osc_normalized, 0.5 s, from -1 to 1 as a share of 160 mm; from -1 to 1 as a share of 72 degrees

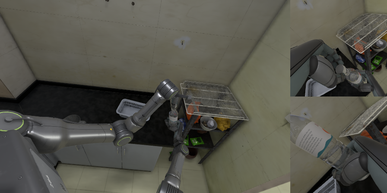R 827 95 241, 14 98 -15, 98 -12 13, 8, tips 18 37 146, 25 63 148, 5 62 147, -14 59 145, -33 106 130. L 781 75 455, 14 -14 -98, -90 -43 -7, 21, tips 18 -36 147, 28 -75 149, 7 -74 149, -12 -51 67, -26 -50 60. Camera 199 -145 1038, 58 45 -68, 68 -72 10

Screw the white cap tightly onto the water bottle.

[0.000, 0.000, 0.000, 0.000, 0.000, 0.000, 1.00, 0.000, 0.000, 0.000, 0.000, 0.000, 0.000, 0.000, 0.000, 0.000, 0.000, 0.000, 0.000, 0.000, 0.000, 0.000, 0.000, 0.000, 0.000, 0.000, 0.000, 0.000, 0.90, 0.000, 0.000, 0.000, 0.000, 0.000, 0.000, 0.000, 0.000, 0.000, 0.000, 0.000, 0.000, 0.000, 0.000, 0.000]
